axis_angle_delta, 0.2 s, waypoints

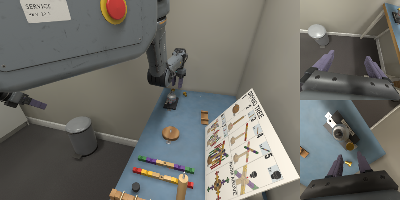R 247 -672 108, 0 3 -100, 100 2 0, 44. L 508 84 180, 13 -62 -77, -94 -33 11, 94. Camera -340 95 587, 64 -56 -53, -67 -74 -3

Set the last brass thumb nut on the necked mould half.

right position: -0.1 -1.2 -0.2; rotation: 0.11 0.02 0.99 9.2
left position: 0.0 0.0 0.0
